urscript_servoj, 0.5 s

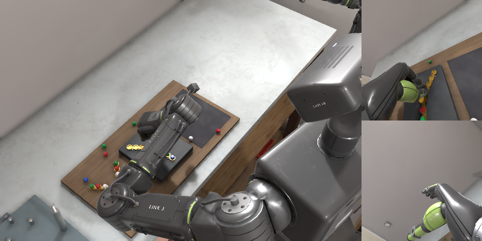R joints 40 36 34 133 -97 85 -86, 365 -257 489, 30 95 6, 95 -30 7, 96, tips 15 -12 123, 21 106 124, 4 106 125, -13 107 122, -28 104 102. L joints 58 26 -70 109 25 -107 91, 484 96 56, 1 0 -100, -90 -44 -1, 0, tips 14 -40 125, 17 -51 125, 6 -44 66, -10 -42 59, -21 -41 53. Torso joints 384. Camera -157 536 1093, 48 -41 -78, -65 -76 0
servoj([0.7026, 0.6239, 0.5986, 2.3288, -1.6931, 1.4826, -1.5019]) # right
rq_move(0) # right
set_thumb([0.015, -0.012, 0.123]) # right
set_index([0.021, 0.106, 0.124]) # right
set_middle([0.004, 0.106, 0.125]) # right
set_ring([-0.013, 0.107, 0.122]) # right
set_little([-0.028, 0.104, 0.102]) # right
servoj([1.0085, 0.4486, -1.2205, 1.9093, 0.4383, -1.8655, 1.5925]) # left
rq_move(255) # left
set_thumb([0.014, -0.040, 0.125]) # left
set_index([0.017, -0.051, 0.125]) # left
set_middle([0.006, -0.044, 0.066]) # left
set_ring([-0.010, -0.042, 0.059]) # left
set_little([-0.021, -0.041, 0.053]) # left
set_torso([0.384])

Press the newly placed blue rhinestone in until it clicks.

servoj([0.7031, 0.6246, 0.6007, 2.3285, -1.6910, 1.4835, -1.5017]) # right
servoj([1.0287, 0.4461, -1.2152, 1.9453, 0.4724, -1.9003, 1.6256]) # left
set_thumb([0.015, -0.048, 0.122]) # left
set_index([0.018, -0.043, 0.122]) # left
set_middle([0.007, -0.045, 0.065]) # left
